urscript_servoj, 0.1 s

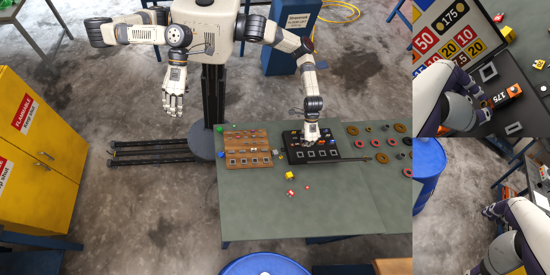R joints 113 18 -84 100 -103 94 -98, 521 19 1380, 0 0 -100, 100 0 0, 96, tips 15 -12 123, 21 106 124, 4 106 125, -13 107 122, -28 104 102. L joints -42 47 31 102 52 -43 7, 343 575 952, 0 0 -100, -96 -28 0, 0, tips 15 -36 124, 16 -58 125, 7 -43 72, -10 -40 63, -21 -39 57. Torso joints 892. Base. Camera 1008 240 2019, -48 -14 -86, -22 98 -4
servoj([1.9735, 0.3097, -1.4746, 1.7526, -1.7947, 1.6323, -1.7158]) # right
rq_move(0) # right
set_thumb([0.015, -0.012, 0.123]) # right
set_index([0.021, 0.106, 0.124]) # right
set_middle([0.004, 0.106, 0.125]) # right
set_ring([-0.013, 0.107, 0.122]) # right
set_little([-0.028, 0.104, 0.102]) # right
servoj([-0.7304, 0.8271, 0.5469, 1.7773, 0.9005, -0.7516, 0.1289]) # left
rq_move(255) # left
set_thumb([0.015, -0.036, 0.124]) # left
set_index([0.016, -0.058, 0.125]) # left
set_middle([0.007, -0.043, 0.072]) # left
set_ring([-0.010, -0.040, 0.063]) # left
set_little([-0.021, -0.039, 0.057]) # left
set_torso([0.892])
set_base([0.000, 0.000, 0.0000])

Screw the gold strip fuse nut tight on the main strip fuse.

servoj([1.9734, 0.3088, -1.4749, 1.7516, -1.7949, 1.6323, -1.7159]) # right
servoj([-0.7682, 0.8727, 0.5448, 1.7502, 1.0230, -0.6952, -0.0070]) # left
set_thumb([0.018, -0.064, 0.111]) # left
set_index([0.022, -0.028, 0.110]) # left
set_middle([0.007, -0.043, 0.069]) # left
set_ring([-0.010, -0.040, 0.061]) # left
set_little([-0.020, -0.040, 0.055]) # left
